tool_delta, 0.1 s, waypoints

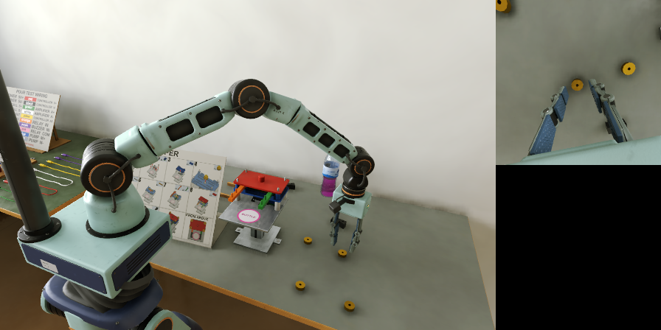R 299 686 806, -1 100 0, -82 -1 57, 46. Base. Camera 743, 0 46 89, 100 0 0

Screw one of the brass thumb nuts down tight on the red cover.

R500497524500500500500 B500500500
